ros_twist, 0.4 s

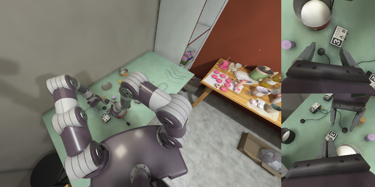R 356 152 147, 20 67 -71, 96 -28 0, 8. L 449 220 84, -28 -28 -92, -70 72 -1, 80. Base. Camera 12 -17 842, 54 -15 -83, -26 -97 0

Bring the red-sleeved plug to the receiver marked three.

right_twist: {linear: {x: 0.062, y: 0.004, z: -0.032}, angular: {x: 0.05, y: -0.01, z: -0.24}}
right_gripper: {position: 0.000}
left_twist: {linear: {x: -0.047, y: 0.041, z: -0.038}, angular: {x: -0.01, y: -0.01, z: -0.43}}
left_gripper: {position: 0.080}
cmd_vel: {linear: {x: 0.000, y: 0.000}, angular: {z: 0.000}}
